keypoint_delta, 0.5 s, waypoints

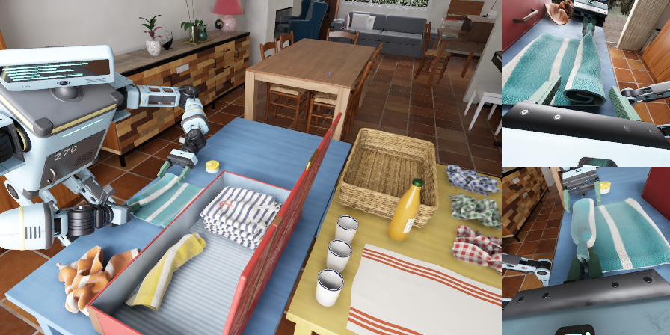R -375 712 837, 39 41 83, 92 -9 -39, 9. L -291 712 1019, -40 41 -82, -87 10 48, 90. Base. Camera 740, 2 54 84, 100 -4 0

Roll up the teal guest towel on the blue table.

R500500500505500498496500502 L496505495536496480466504518 B500500500
